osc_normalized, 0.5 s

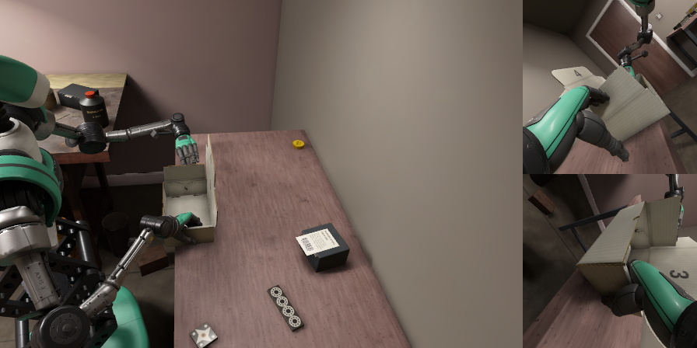R 433 -194 879, 51 -22 -83, 31 95 -7, 3, tips 16 37 124, 21 55 123, 5 55 123, -12 55 121, -28 58 109. L 517 82 947, -2 -67 -74, 22 72 -66, 96, tips 15 12 123, 20 -104 125, 4 -106 125, -13 -106 122, -28 -103 103. Base. Camera 202 -972 1805, 40 67 -63, 88 -48 6

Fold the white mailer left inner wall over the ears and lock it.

[0.000, 0.000, 0.000, 0.000, 0.000, 0.000, 1.00, 0.000, 0.000, 0.000, 0.000, 0.000, 0.000, 0.000, 0.000, 0.000, 0.000, 0.000, 0.000, 0.000, 0.000, 0.000, -0.068, -0.115, 0.045, 0.000, 0.000, 0.000, -0.59, 0.001, -0.135, 0.030, -0.003, 0.067, 0.016, 0.000, 0.033, 0.007, 0.000, 0.040, 0.000, -0.001, 0.022, 0.010, 0.000, 0.000, 0.000]
